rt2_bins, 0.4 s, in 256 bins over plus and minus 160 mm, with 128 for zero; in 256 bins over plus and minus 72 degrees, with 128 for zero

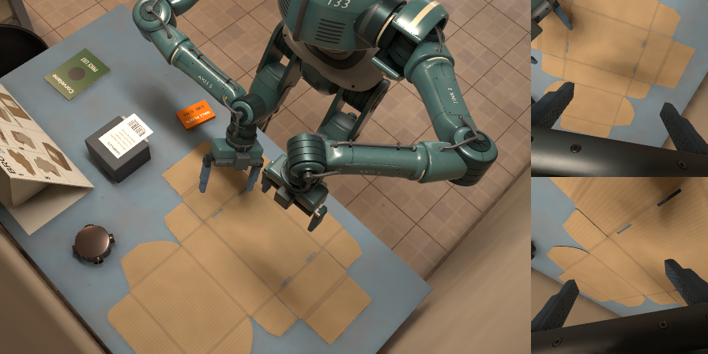R 459 77 129, 47 17 -86, -77 55 -31, 110. L 476 255 323, 0 0 -100, 0 100 0, 110. Base. Camera 912 447 1359, -39 -23 -89, -66 75 9

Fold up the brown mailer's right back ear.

0 95 112 120 119 147 105 0 128 128 128 128 128 128 0 128 128 128
